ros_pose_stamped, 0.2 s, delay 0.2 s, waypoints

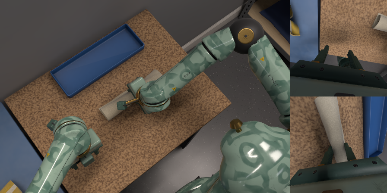R 545 4 30, 42 0 -91, 91 2 42, 36. L 441 257 133, -8 0 -100, 2 -100 0, 61. Base. Camera 232 274 1138, 24 -25 -94, -59 -81 6
right_pose: {position: {x: 0.5451, y: 0.0038, z: 0.0304}, orientation: {x: 0.684, y: 0.696, z: 0.154, w: 0.154}}
right_gripper: {position: 0.0361}
left_pose: {position: {x: 0.4415, y: 0.2570, z: 0.1335}, orientation: {x: 0.999, y: 0.011, z: -0.040, w: 0.001}}
left_gripper: {position: 0.0605}
base: {forward: 0.0000, left: 0.0000, turn_left: 0.000}

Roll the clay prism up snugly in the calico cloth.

right_pose: {position: {x: 0.5479, y: 0.0026, z: 0.0320}, orientation: {x: 0.697, y: 0.710, z: 0.070, w: 0.076}}
right_gripper: {position: 0.0281}
left_pose: {position: {x: 0.4415, y: 0.2567, z: 0.1335}, orientation: {x: 0.999, y: 0.011, z: -0.048, w: -0.001}}
base: {forward: 0.0001, left: 0.0002, turn_left: 0.000}
